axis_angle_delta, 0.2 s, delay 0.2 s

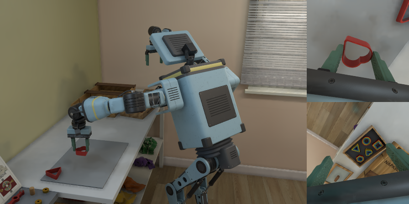R 432 20 411, 0 0 -100, 0 100 0, 110. L 161 714 99, -1 1 -100, 66 75 0, 57. Base. Camera -1098 1235 841, 74 -58 -35, -62 -79 1

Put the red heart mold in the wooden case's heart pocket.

right position: 0.0 0.0 0.0
left position: 6.1 -8.6 0.0; rotation: -0.13 -0.12 0.98 3.8; gripper: 5.1
